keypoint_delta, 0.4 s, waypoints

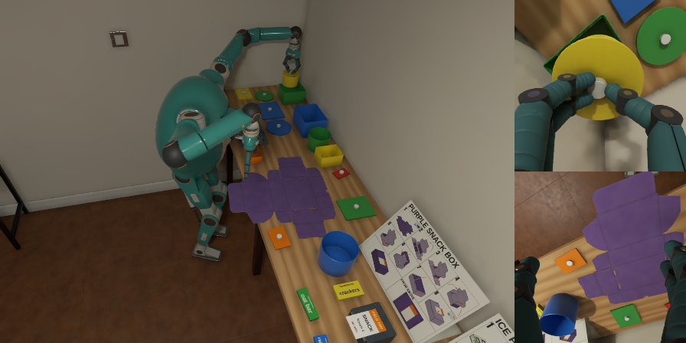R 21 939 1029, 0 100 0, 14 0 99, 126, tips 0 -75 146, 12 74 147, -12 74 147. L 264 1035 1984, 1 100 0, -91 1 41, 10, tips 0 13 144, 12 -13 146, -12 -14 146. Base. Camera 1241, 4 69 72, 100 -5 0

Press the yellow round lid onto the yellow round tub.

R500500500 L528490423515500502486500496t500478488i500517492m500519492 B500500500
